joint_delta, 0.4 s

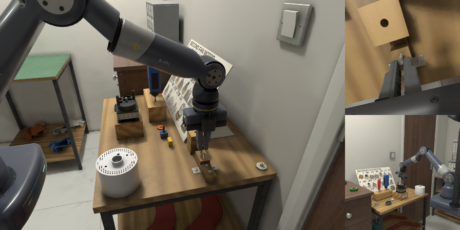R joints -2 56 60 0 64 -86, 637 21 67, 1 0 -100, 100 -3 1, 8. Torso joints 476. Base. Camera 435 -463 468, 20 85 -50, 97 -23 -1

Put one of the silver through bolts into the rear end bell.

R478404530499565572492 B500500500
